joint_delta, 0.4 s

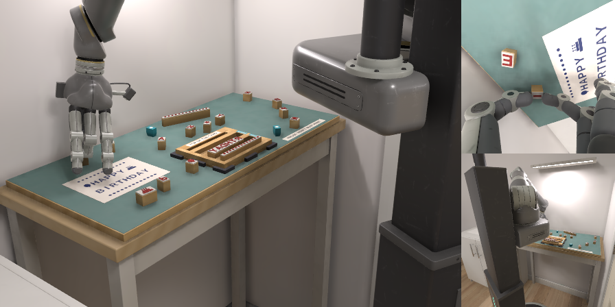R joints -66 66 -39 83 49 60 166, 512 469 902, -7 20 -98, -100 3 8, 15, tips 0 -22 157, 30 110 168, 0 16 160, -30 111 168. Torso joints 901. Base. Camera -675 661 1387, 84 -38 -39, -42 -91 -1

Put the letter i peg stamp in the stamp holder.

R499470492519475522491486t500505498i500489506m500493497r500491505 B500500500
